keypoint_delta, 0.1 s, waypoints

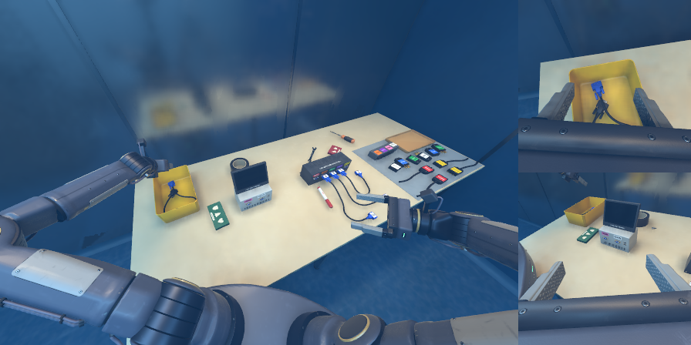R 306 460 290, -82 34 45, 49 3 87, 110. L -440 528 555, -22 68 70, 97 9 21, 80. Base. Camera 1604, 0 71 70, 100 0 0

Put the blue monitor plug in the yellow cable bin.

done
